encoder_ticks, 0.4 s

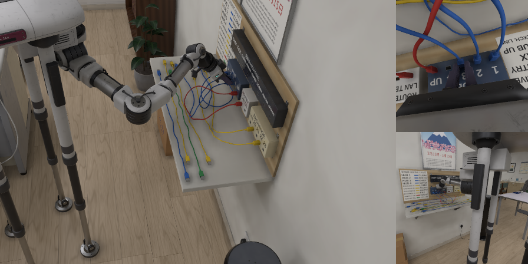R joints 80 79 -82 107 48 -70 51, 819 -281 921, 66 -27 -70, 39 92 1, 14. Torso joints 598. Base. Camera -211 -1331 1988, 47 55 -69, 81 -58 8
2957,2949,1116,3266,2591,1249,2633,14,598,0,0,2048

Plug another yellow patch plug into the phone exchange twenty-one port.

2962,2951,1119,3276,2593,1244,2636,27,598,0,0,2048
